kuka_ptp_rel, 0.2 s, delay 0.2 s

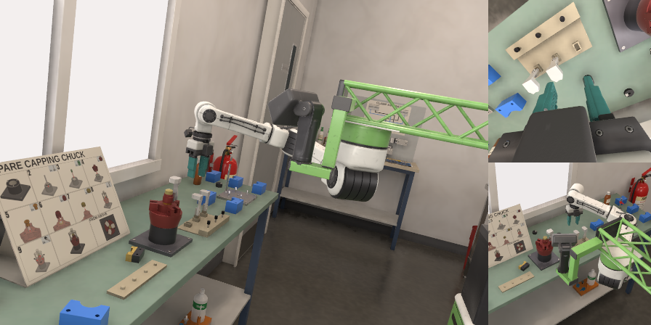R joints 61 92 -81 92 93 -99 -130, 873 -222 197, -1 1 -100, 32 95 0, 44. Torso joints 400. Base. Camera 296 1124 564, 28 -94 -20, -93 -32 17

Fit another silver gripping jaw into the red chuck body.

PTP_REL {A1 0.47, A2 -1.53, A3 -1.17, A4 -0.52, A5 -1.47, A6 1.21, A7 -5.20}
